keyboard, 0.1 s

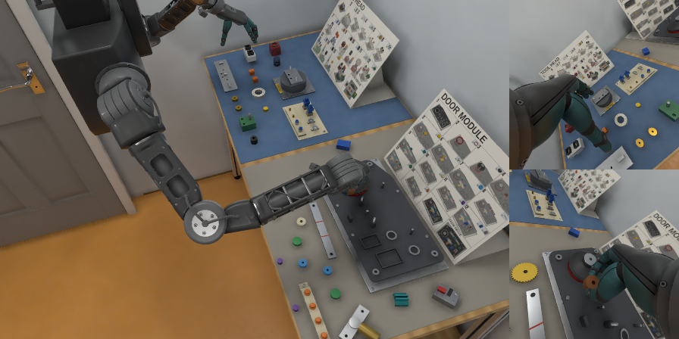R 202 981 727, 0 100 0, 56 0 83, 25, tips 15 26 124, 24 65 125, 6 66 125, -10 44 55. L -124 843 1307, 1 100 0, -100 1 -8, 96, tips 15 12 123, 21 -106 124, 4 -106 125, -13 -107 122. Base. Camera 1097, -6 77 64, 100 8 0

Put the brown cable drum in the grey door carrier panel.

R> d12 f6 s11 x15
